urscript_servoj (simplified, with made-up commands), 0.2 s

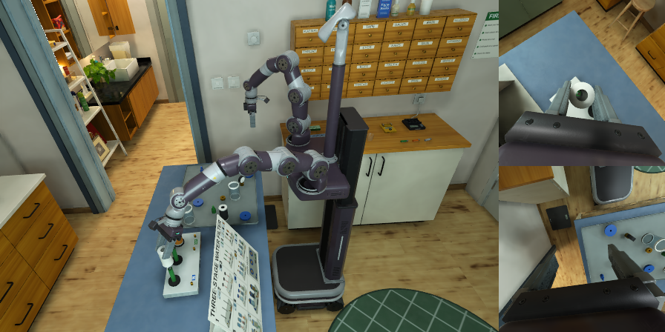R joints 37 0 12 118 0 49 -37, 300 -368 301, 0 0 -100, 0 100 0, 94. L joints 22 64 -6 54 -17 38 -150, 668 478 226, 39 35 -85, 67 -74 0, 41. Torso joints 805. Base. Camera 308 1186 1111, 2 -81 -59, -100 2 -6
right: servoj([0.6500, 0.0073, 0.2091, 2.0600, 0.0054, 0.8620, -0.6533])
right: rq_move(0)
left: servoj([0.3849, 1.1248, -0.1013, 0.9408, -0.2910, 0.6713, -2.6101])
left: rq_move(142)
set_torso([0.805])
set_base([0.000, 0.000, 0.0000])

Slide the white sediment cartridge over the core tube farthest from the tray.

left: servoj([0.3860, 1.1431, -0.0888, 0.9396, -0.3019, 0.6421, -2.5973])
left: rq_move(159)
set_base([0.000, 0.000, 0.0002])
